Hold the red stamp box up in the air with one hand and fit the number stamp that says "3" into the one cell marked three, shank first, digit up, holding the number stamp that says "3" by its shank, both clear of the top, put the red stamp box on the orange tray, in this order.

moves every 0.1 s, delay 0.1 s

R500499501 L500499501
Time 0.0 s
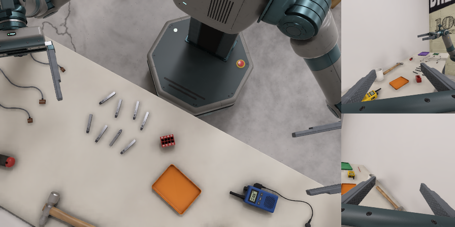C581 R420669279524507403406477475128e393738384 L579684246402507482481498598128e651754298

R500496501 L500496501
R500490501e500491499 L500490501e500491499
R500480502e500482499 L500480501e500481499
R500471502e500473499 L500471502e501473499
R500467502e499469498 L500467502e501469498
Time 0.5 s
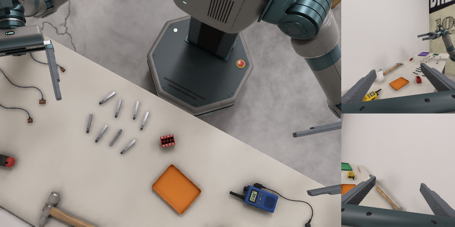C581 R420667279524507403406477475128e392736384 L579682245402507482481498598128e651752297

R500467501e499469498 L500467502e502469498
R500470501e500471499 L500469501e500471499
R500475501e502475501 L500474501e498474501
R500482501e503482503 L501482501e497481503
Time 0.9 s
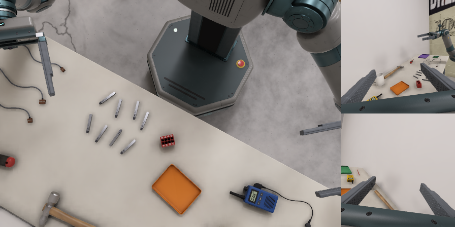C581 R420656279524507403406477475128e392725383 L579671246402507482481498598128e652741297

hold
hold
hold
hold
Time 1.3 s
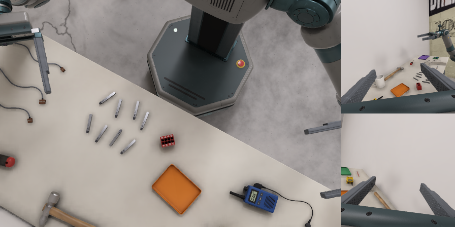C581 R420652279524507403406477475128e393721384 L579667246402507482481498598128e651737298

hold
hold
R504504502502501500497 L496502503500500499500
R508511502506502499488 L491506504500500497494
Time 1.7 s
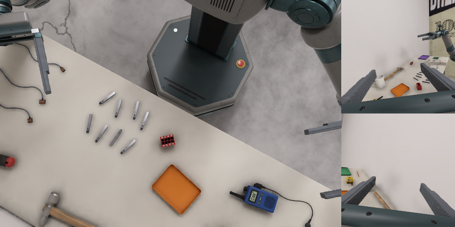C581 R420652279524507403406477475128e392721384 L579667246402507482481498598128e651737298

R515522502512504499500 L482514506501500494500
R520532502517506498491 L474520508501500491493
R525540502520507498500 L465527511502500489500
R526544501522508498490 L460532511502500487494
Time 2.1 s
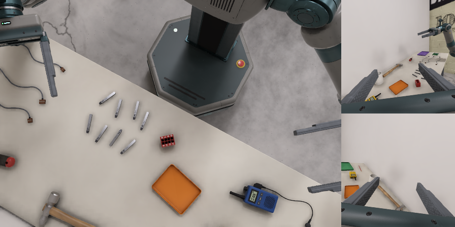C581 R425660279519520404404482477107e391719383 L573672247403514482481498598117e651736298

R524544499523509498500 L458536510503500485500
R522543496524509498491 L459537508503500485495
R522543496524509498500 L461537501503500484500
R525543497525508498491e501477459 L462537494503500485494
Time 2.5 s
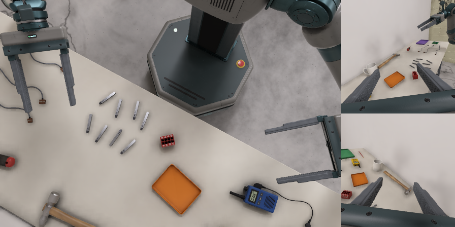C581 R433675278511544411402490483088e390714376 L559684250406530482481498598106e654734297

R529543501524508498500e498471465 L461537489502500484500
R531544505524508498490e496464469 L459537488502500485495
R533545511524508498500e494460473 L455538491502500485500e488479461
R534546515524508497491e495459473 L452538494502499485494e477484458
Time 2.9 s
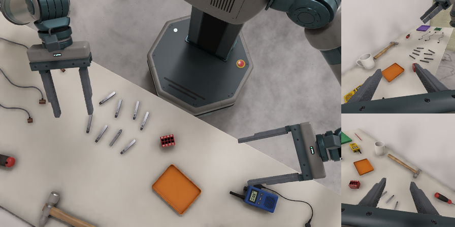C581 R442689277504566425400496491069e390705364 L546696247413547484481499598095e655727289

R534546516524508497500e499461471 L449537499502499485500e464489454
R533546515524508497490e504465468 L447537504502499484495e451497453
R532544512524508497500e509469466 L446537511503500484500e440505455
R531543510524508497491e511472466 L446537516503500484494
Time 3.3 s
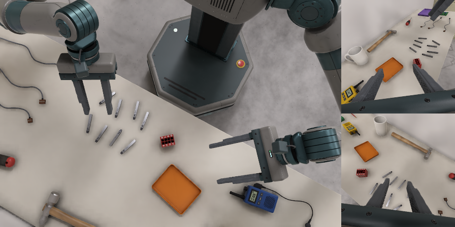C581 R454705282500584445400500501050e389692354 L529710246423562485480499598084e645723275

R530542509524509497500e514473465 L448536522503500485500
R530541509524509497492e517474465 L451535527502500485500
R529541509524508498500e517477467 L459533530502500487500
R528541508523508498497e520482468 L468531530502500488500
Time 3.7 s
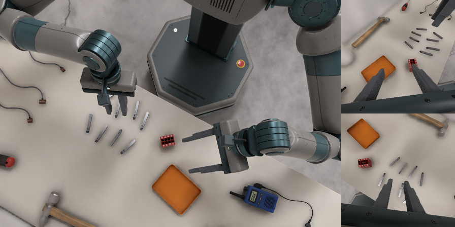C581 R464720284498596471401501511033e393683342 L512722253435575487480499598078e622727263

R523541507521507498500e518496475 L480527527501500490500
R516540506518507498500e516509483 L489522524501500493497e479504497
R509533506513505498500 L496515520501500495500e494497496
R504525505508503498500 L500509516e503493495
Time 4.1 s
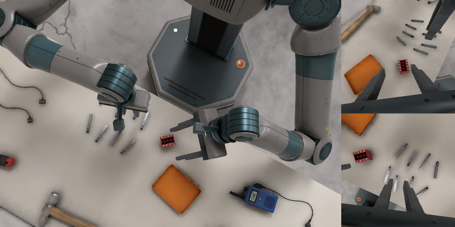C581 R471734286499600494402500520030e399680333 L505731262443582488480500598075e607730261

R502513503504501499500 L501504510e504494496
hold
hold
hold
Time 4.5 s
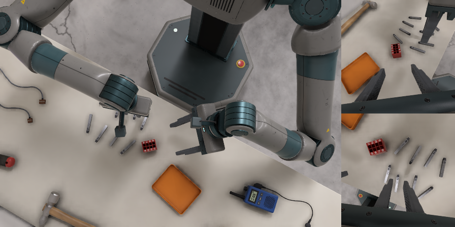C581 R471739287500600500402500522030e401684332 L505733265445583489480500598075e608729260

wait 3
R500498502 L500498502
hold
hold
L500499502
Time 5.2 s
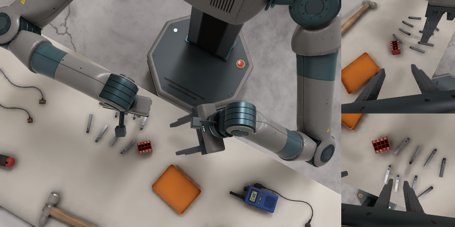C581 R471738287500600500402500522030e401684332 L505733265445583489480500598075e608728259

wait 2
R500504500500500500486 L492500498499500501500
R500509499 L482500494499500503500
R501516498500501500500 L471501493498500506500
R501520498 L465501493498499509500
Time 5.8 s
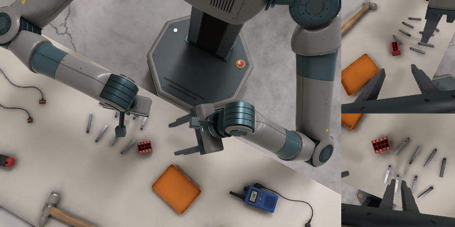C581 R471739287500600500402500522016e401684332 L503733264444582488480500598075e607729260

R501520499 L463505494498499509500
R500517500 L465510494498499508500
R500513501 L469518495
R500509501 L475524495
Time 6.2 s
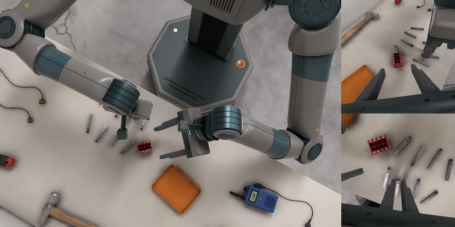C581 R472746286500600500403500522016e402688332 L491735262437576487479500598075e601734262

L480525496
L485523497499500501488
L488517498
L491512499
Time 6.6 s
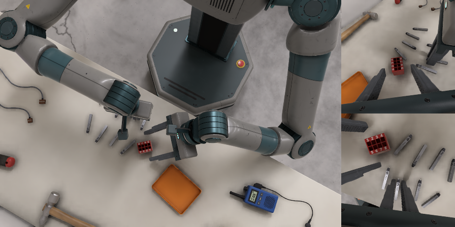C581 R472748286500600500403500522016e402690333 L484743260435575486479500598063e598738266

hold
hold
L500500501
L500499501500500500484
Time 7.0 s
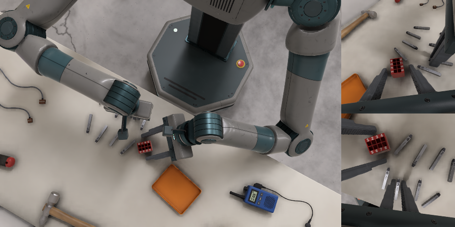C581 R472748286500600500403500522016e402690333 L481746259435575486479501598063e597740268

hold
L500499501
hold
R500500501500500500484 L501499501500500500460
